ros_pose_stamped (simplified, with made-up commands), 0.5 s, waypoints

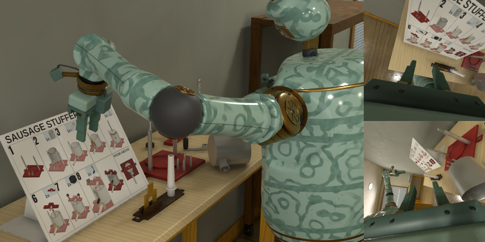R 341 -271 218, 44 88 -19, 36 -36 -86, 40. L 459 400 295, 30 -16 -94, 7 -98 19, 40. Base. Camera -365 1354 727, 49 -82 -31, -86 -51 0
right_pose: {position: {x: 0.3408, y: -0.2707, z: 0.2184}, orientation: {x: -0.770, y: -0.014, z: -0.296, w: 0.565}}
right_gripper: {position: 0.0399}
left_pose: {position: {x: 0.4589, y: 0.4003, z: 0.2949}, orientation: {x: 0.984, y: 0.047, z: 0.149, w: 0.091}}
left_gripper: {position: 0.0400}
base: {forward: 0.0000, left: 0.0000, turn_left: 0.000}

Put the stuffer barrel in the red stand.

right_pose: {position: {x: 0.3327, y: -0.3026, z: 0.1085}, orientation: {x: -0.673, y: 0.232, z: -0.247, w: 0.658}}
left_pose: {position: {x: 0.4590, y: 0.4003, z: 0.2949}, orientation: {x: 0.984, y: 0.047, z: 0.149, w: 0.090}}
